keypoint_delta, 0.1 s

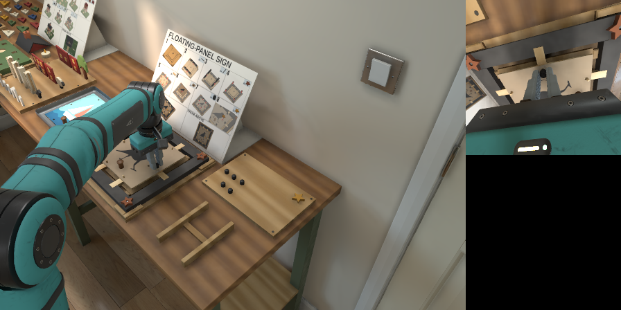R -219 779 837, 0 100 0, -71 0 -70, 13. Base. Camera 1642, 0 67 75, 100 0 0

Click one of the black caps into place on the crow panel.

R500518500492499491510499509 B500500500
